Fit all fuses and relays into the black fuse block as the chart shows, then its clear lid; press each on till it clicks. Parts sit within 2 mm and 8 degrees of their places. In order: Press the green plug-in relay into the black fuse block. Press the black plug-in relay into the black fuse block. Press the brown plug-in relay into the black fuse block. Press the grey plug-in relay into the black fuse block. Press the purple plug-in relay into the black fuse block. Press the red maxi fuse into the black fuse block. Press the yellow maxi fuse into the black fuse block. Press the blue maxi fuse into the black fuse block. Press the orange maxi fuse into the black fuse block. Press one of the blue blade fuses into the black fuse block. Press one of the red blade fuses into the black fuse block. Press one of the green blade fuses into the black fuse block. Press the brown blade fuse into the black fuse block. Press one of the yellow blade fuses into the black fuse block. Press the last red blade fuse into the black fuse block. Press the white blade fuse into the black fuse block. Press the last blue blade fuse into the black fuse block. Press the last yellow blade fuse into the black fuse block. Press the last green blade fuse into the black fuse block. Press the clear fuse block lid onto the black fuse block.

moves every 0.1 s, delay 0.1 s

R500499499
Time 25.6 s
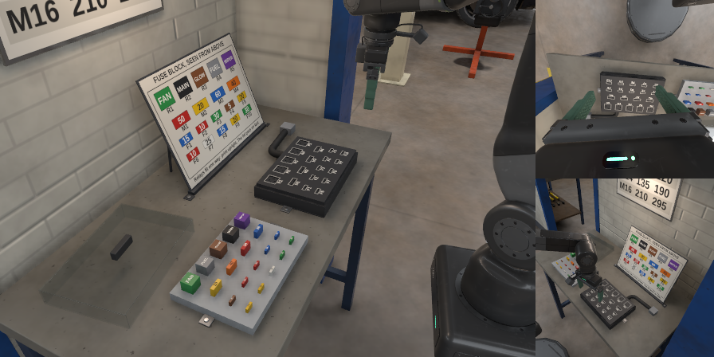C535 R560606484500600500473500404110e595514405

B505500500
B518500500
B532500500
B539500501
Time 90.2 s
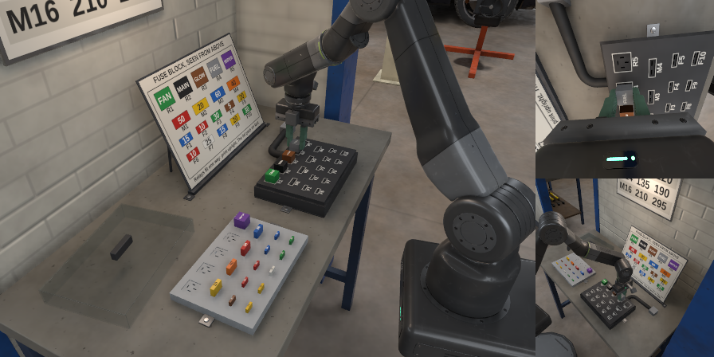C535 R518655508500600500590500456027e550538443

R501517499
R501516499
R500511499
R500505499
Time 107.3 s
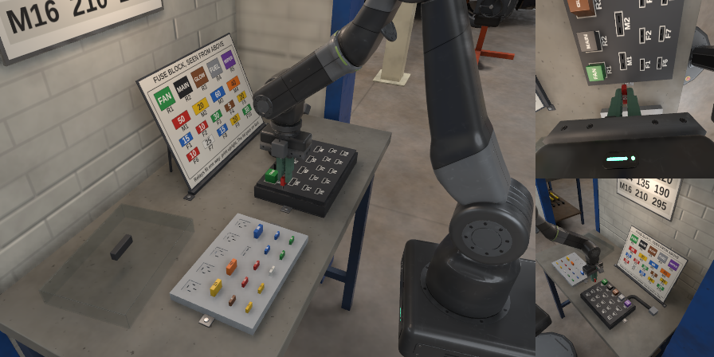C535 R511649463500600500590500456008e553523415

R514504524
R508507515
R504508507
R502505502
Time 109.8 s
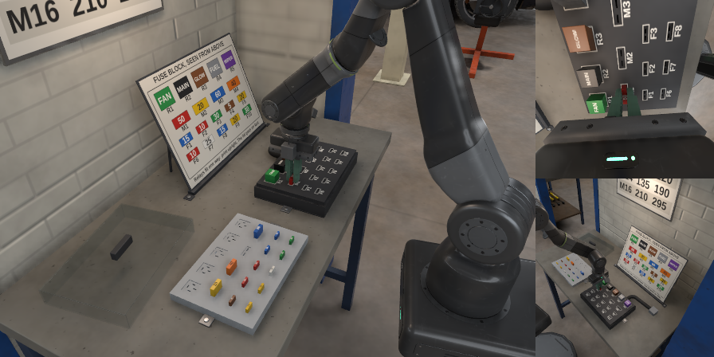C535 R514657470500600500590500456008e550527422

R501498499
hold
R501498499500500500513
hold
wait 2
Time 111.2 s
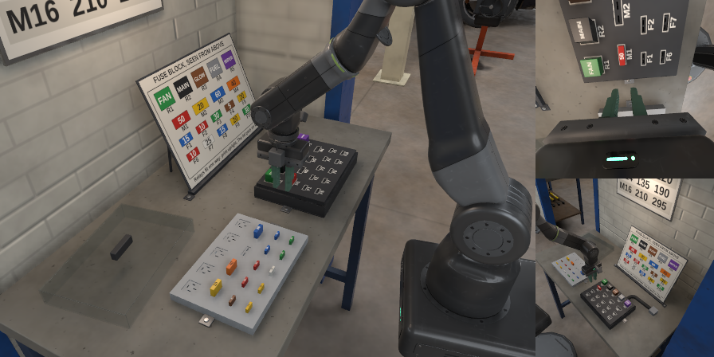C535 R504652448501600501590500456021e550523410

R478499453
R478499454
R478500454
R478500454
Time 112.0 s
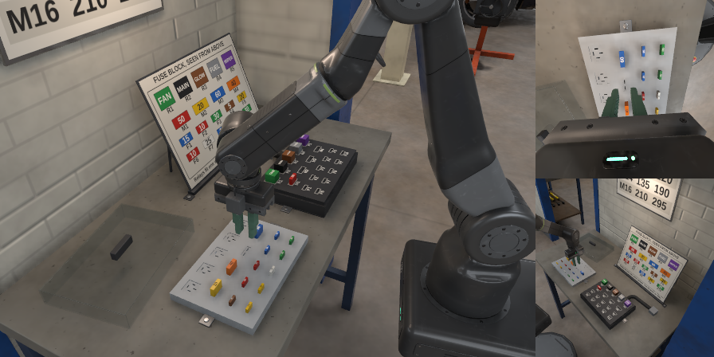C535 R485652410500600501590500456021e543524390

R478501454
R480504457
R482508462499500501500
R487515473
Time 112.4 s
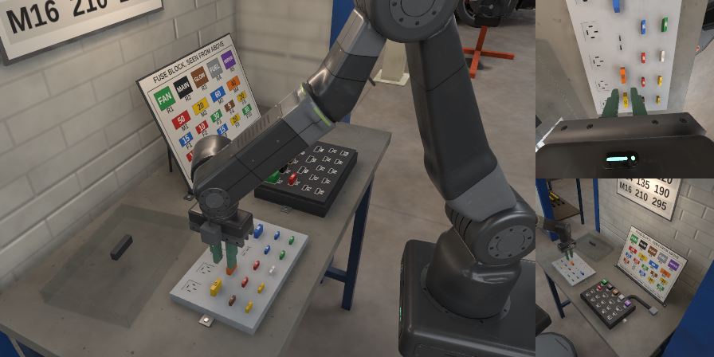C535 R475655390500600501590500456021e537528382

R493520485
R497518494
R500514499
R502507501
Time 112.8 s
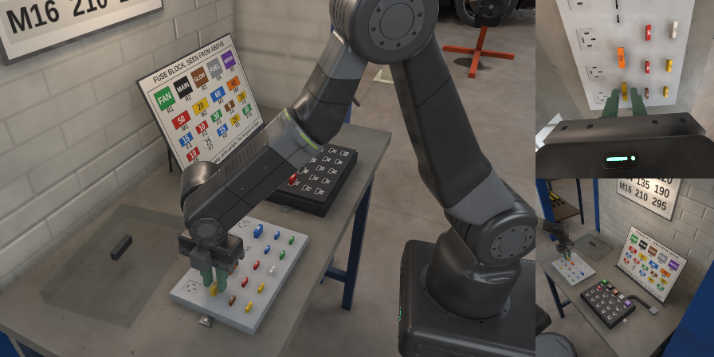C535 R473662387500600500590500456021e531532379

hold
hold
hold
hold
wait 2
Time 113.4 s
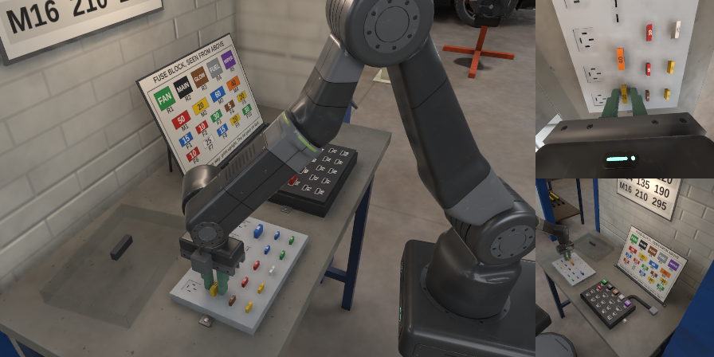C535 R473663387500600500590500456021e531532379

R501500501
hold
R501499501
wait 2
R501499500500500500479
hold
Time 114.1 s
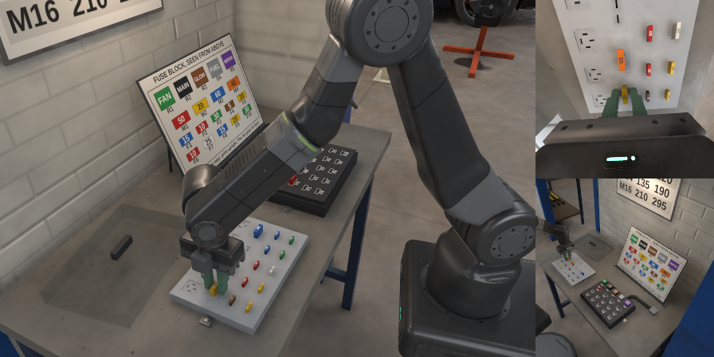C535 R473663387500600500590500456021e531532379

hold
hold
hold
hold
R502493500
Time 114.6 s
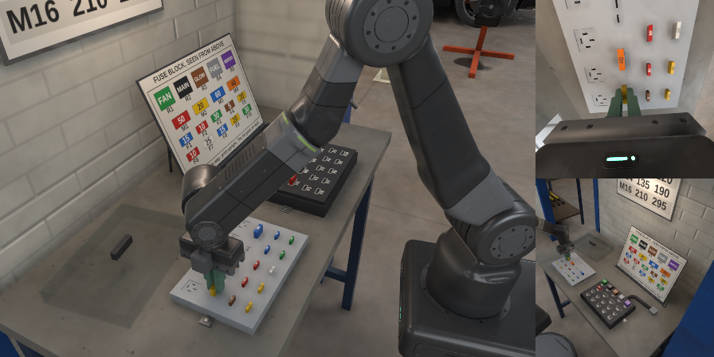C535 R473663387500600500590500456008e531532379

R502482500
R502473503
R504468507
R509469516
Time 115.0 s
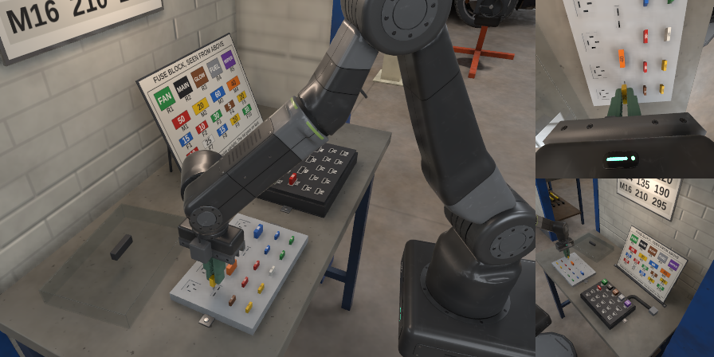C535 R474653389500600500590500456008e538527381

R516474529
R521482540
R523490545
R524497546
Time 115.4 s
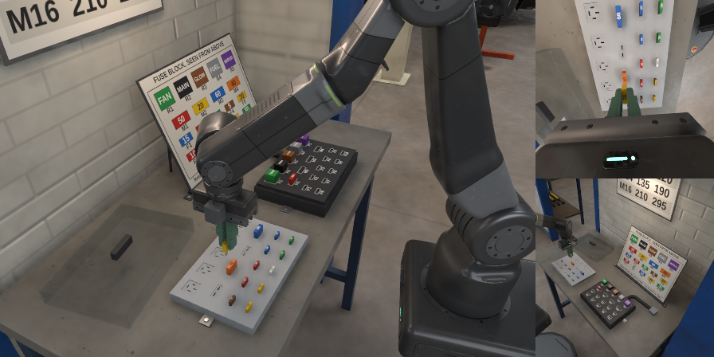C535 R482644404500600500590500456008e547522388

R524499546
R524499546
R524500546
R524500546
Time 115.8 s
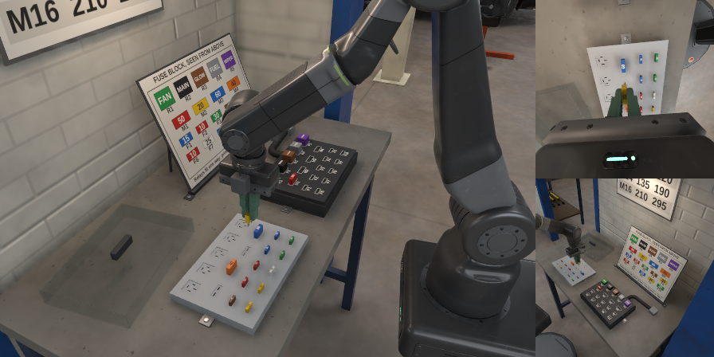C535 R493644427500600499590500456008e551520397

R524499546
R525499546
R524500546
R524500546
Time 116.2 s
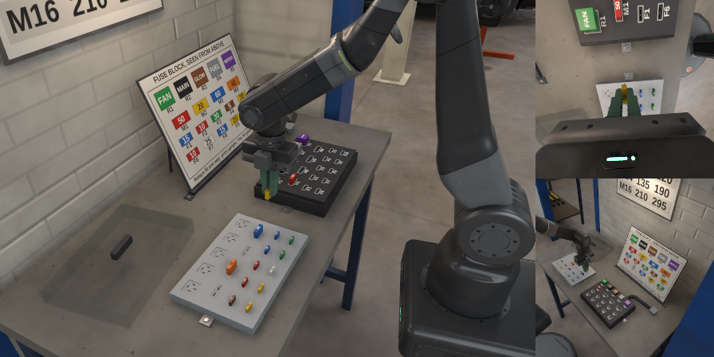C535 R502644445499600499590500456008e554520405

R524499546
R524499546
R523500546
R523501544
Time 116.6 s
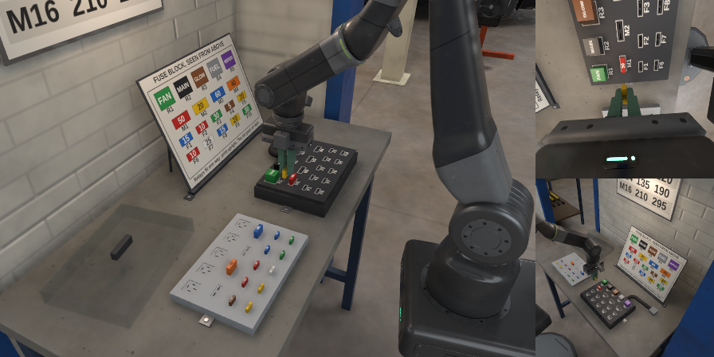C535 R512644465499600499590500456008e556522415

R522503542
R519507535
R514512527
R509514517
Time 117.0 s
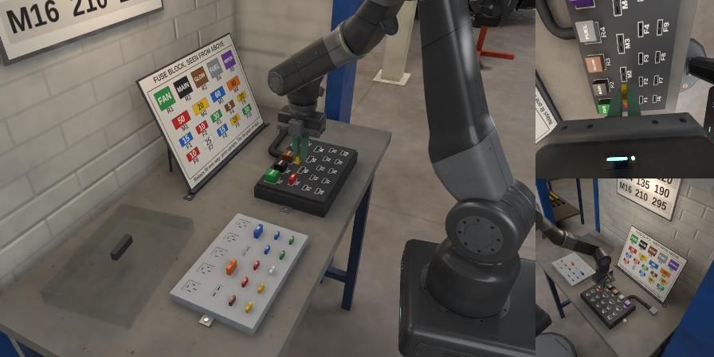C535 R520648481500600499590500456008e556525425

R505514508
R502510502
hold
R500500498
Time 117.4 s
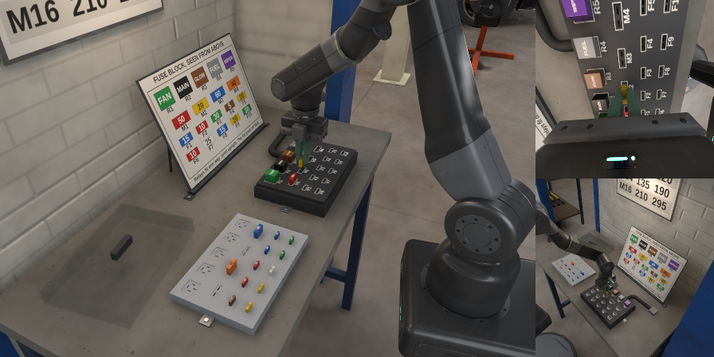C535 R521652484500600500590500456008e554527428

hold
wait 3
R501499498
R500499497
hold
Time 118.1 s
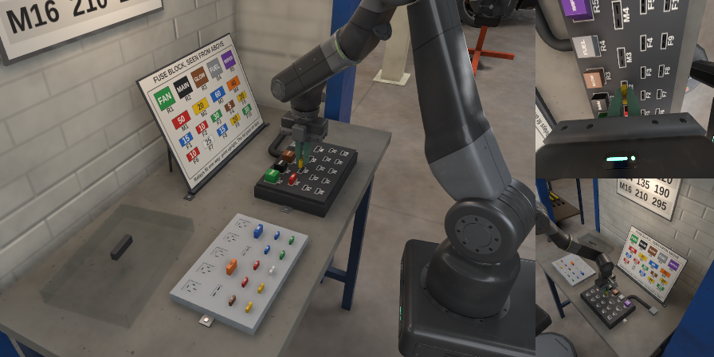C535 R521652483500600500590500456008e554527428

hold
hold
R501502499
R501505499
R501508499
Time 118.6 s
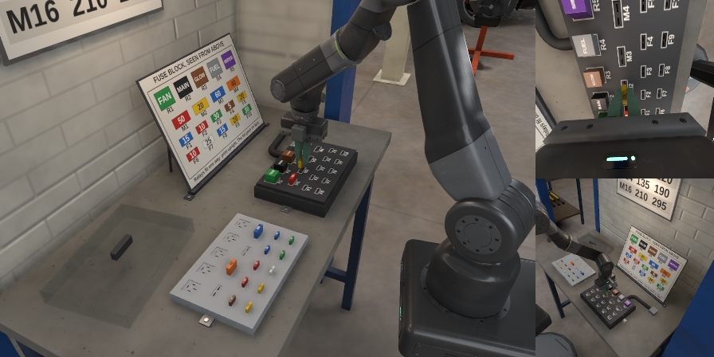C535 R521653483500600500590500456008e554527428

R501510499
R501513499
R501514499
R501512499
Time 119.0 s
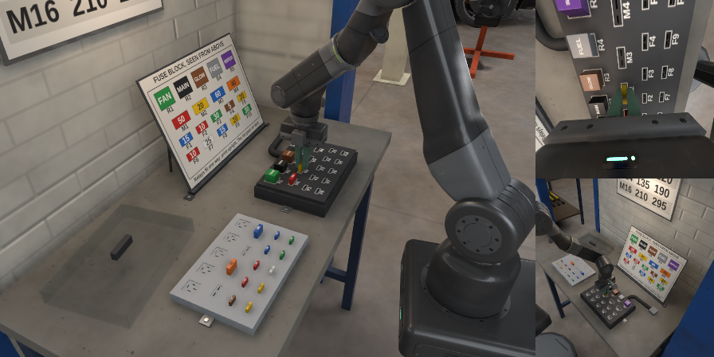C535 R521657483499600500590501456008e552529430

hold
R501504499
R501499499
R501498498
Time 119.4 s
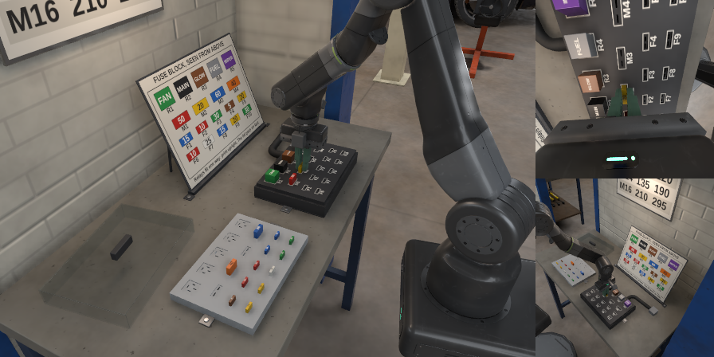C535 R521657483499600500590500456008e552529430

hold
hold
R501498499500500500513
hold
hold
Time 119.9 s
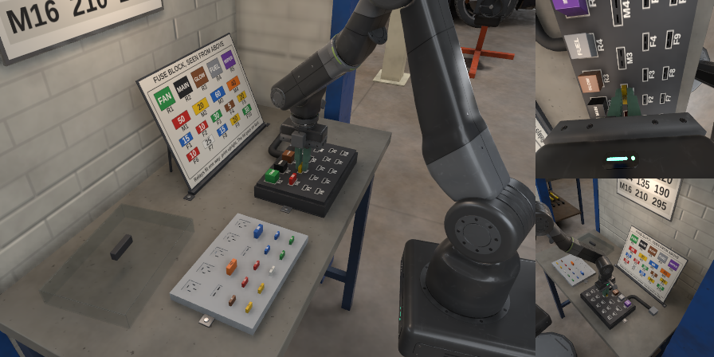C535 R521657483500600500590500456009e552529430

hold
R500494497
R498485494
R492482483
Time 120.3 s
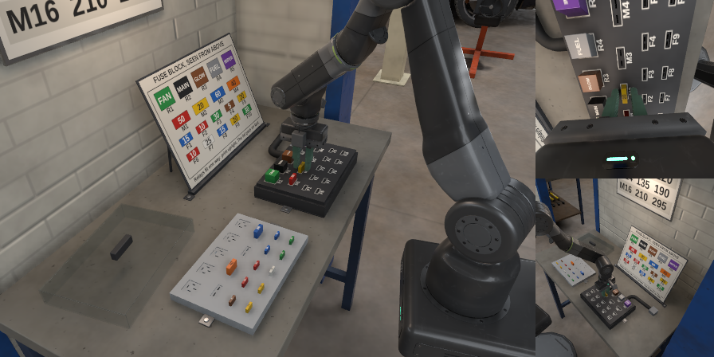C535 R521655483500600500590500456021e554527428

R485487467
R479493455
R476497451
R476499450
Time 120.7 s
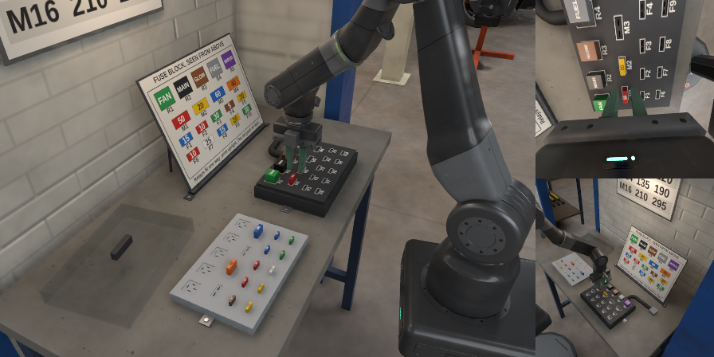C535 R513650468500600500590500456021e553524417

R476500450
R476500451
R477500451
R477503452
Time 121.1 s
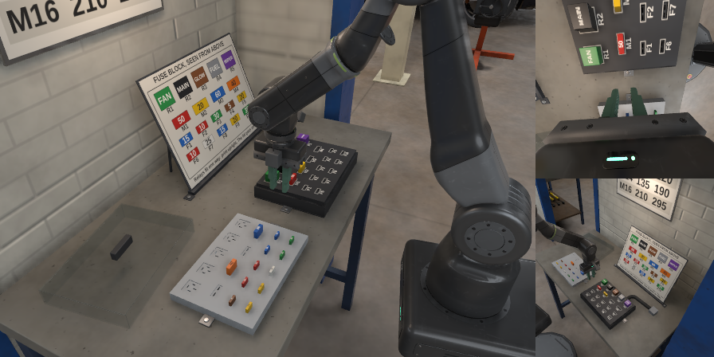C535 R503650447500600501590500456021e550522406

R478508455
R483515464
R490523477
R495524489
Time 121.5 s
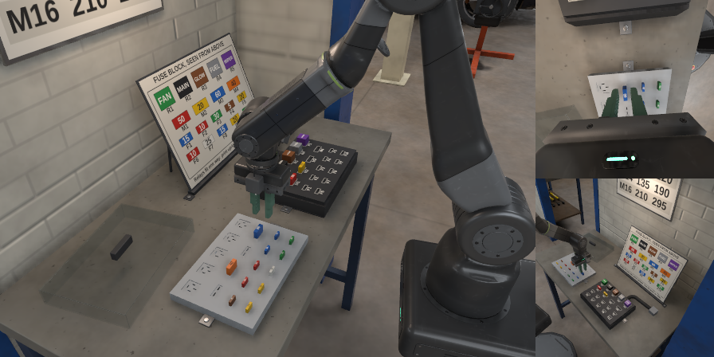C535 R494655429500600501590500456021e543525400

R498520496
R500512499
R501504500
hold
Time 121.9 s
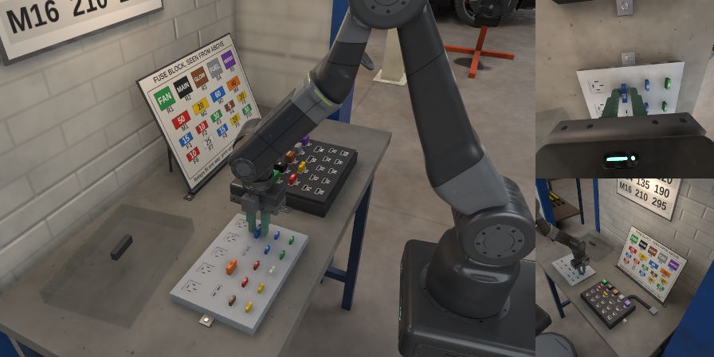C535 R493663427500600500590500456021e538528401

hold
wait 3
R502500500
R502500501
hold
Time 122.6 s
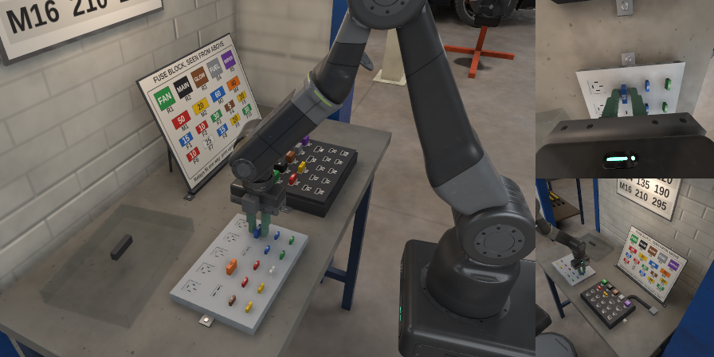C535 R493663427500600500590500456021e538528401

hold
hold
R501499499500500500479
hold
hold
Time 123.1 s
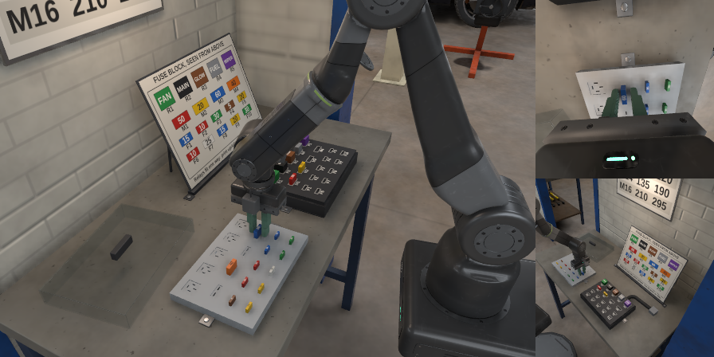C535 R493663428500600500590500456008e538528401

hold
hold
hold
R501494500
R501483500
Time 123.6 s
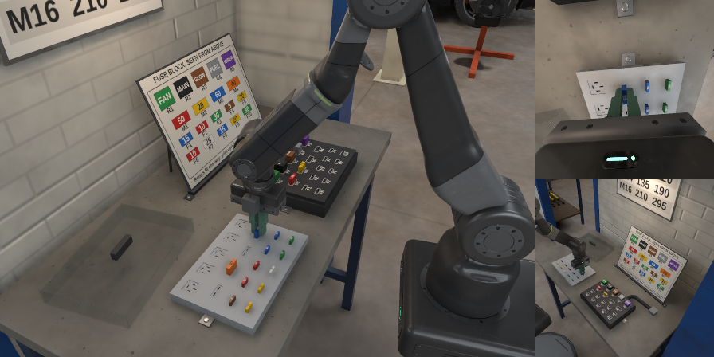C535 R493662428500600500590500456008e539527401

R502472502
R504466506
R510468517
R517474532
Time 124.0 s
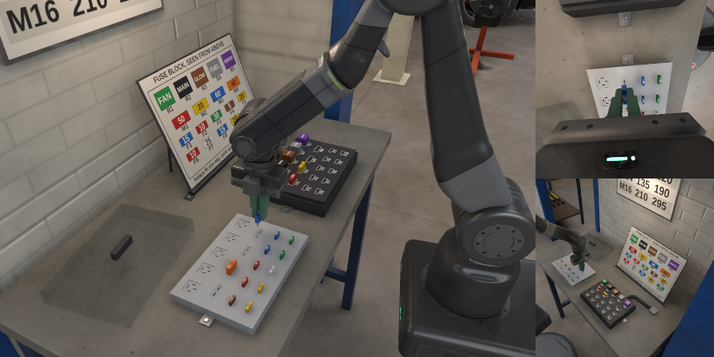C535 R495649431500600500590500456008e549522400

R522483542
R524492546
R524497547
R525499548
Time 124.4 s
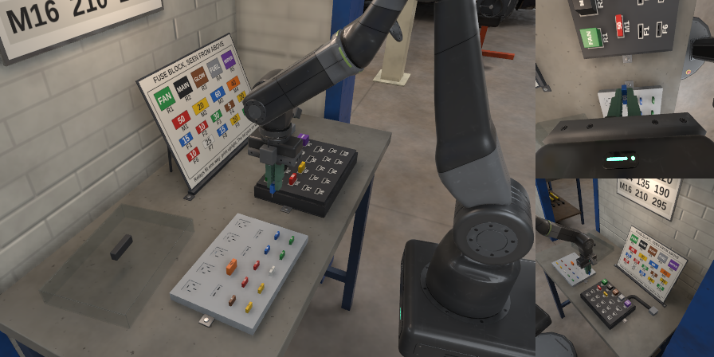C535 R505644451500600499590500456008e555520408

R525500548
R525500548
R524500548
R525500547
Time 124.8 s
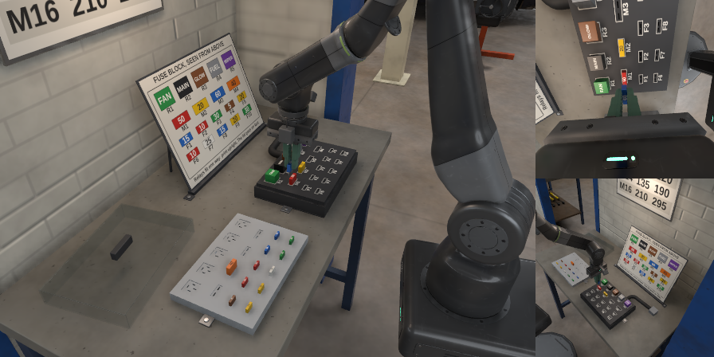C535 R515644472499600499590500456008e557522419

R524501546
R523503544
R520507538
R516511530
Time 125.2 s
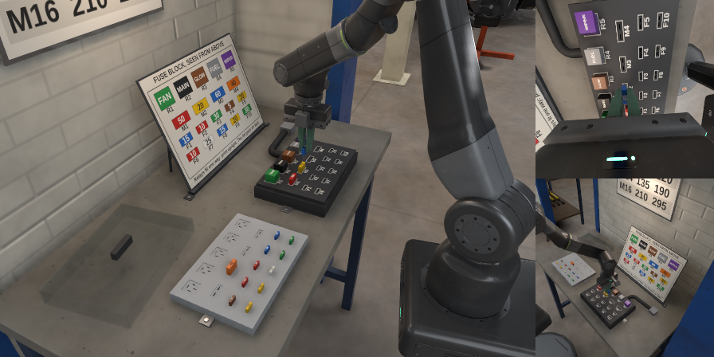C535 R525646492500600499590500456008e558526430

R510514519
R505514508
R502510501
R501505499
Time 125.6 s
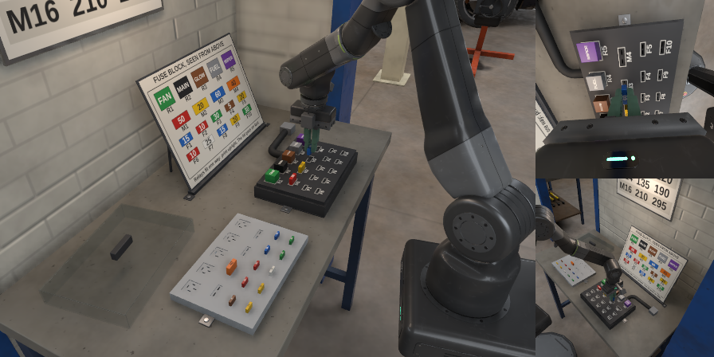C535 R528652497500600500590500456008e556530436

hold
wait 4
R500498498
hold
hold
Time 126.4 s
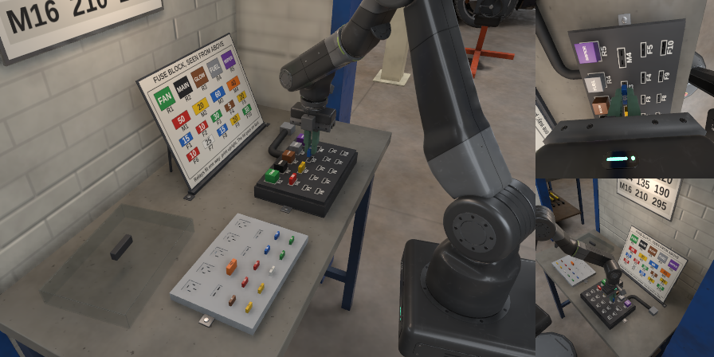C535 R528652497500600500590500456008e556530436

hold
R501502498
R501505498
R500508499
R500510499
